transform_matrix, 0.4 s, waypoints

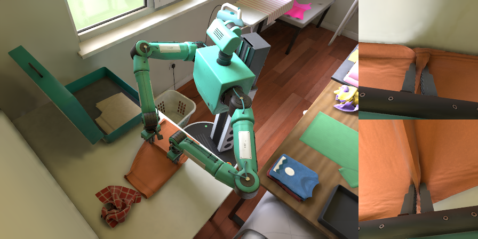R 511 113 776, 1 0 -100, 89 45 1, 8. L 422 283 776, 1 0 -100, 90 44 1, 10. Base. Camera 690 846 1896, -27 -58 -77, -93 37 5
right matrix: -0.453 0.891 0.007 0.511 0.891 0.453 0.002 0.113 -0.001 0.007 -1.000 0.776; gripper: 0.008
left matrix: -0.444 0.896 0.007 0.422 0.896 0.444 0.001 0.283 -0.003 0.007 -1.000 0.776; gripper: 0.010
base: 0.000 0.000 0.000

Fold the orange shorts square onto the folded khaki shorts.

right matrix: -0.452 0.892 0.006 0.512 0.892 0.452 0.000 0.112 -0.003 0.005 -1.000 0.791; gripper: 0.006
left matrix: -0.444 0.896 0.003 0.423 0.896 0.444 0.003 0.283 0.001 0.004 -1.000 0.791; gripper: 0.005
